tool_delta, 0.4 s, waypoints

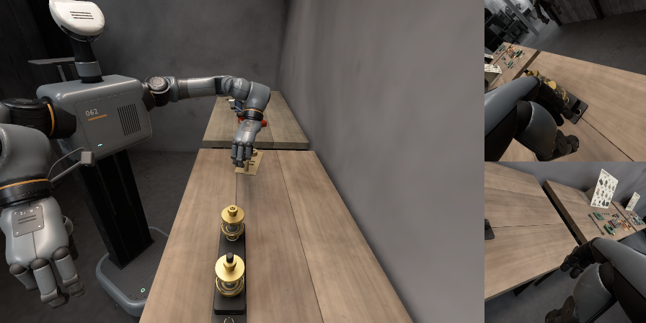R -283 364 222, 0 100 0, 53 0 -85, 62, tips 17 7 124, 27 86 125, 6 86 125, -13 40 67. L 7 384 637, 2 100 -2, 36 1 93, 25, tips 17 -26 123, 25 -68 125, 6 -67 125, -13 -40 66. Base. Camera 564, 1 52 85, 100 -2 0

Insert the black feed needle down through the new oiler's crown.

R500500500500500500501t500500500i500500500m500500500r500500499 L540655524500500445501t500501501i500500500m500500500r500500500
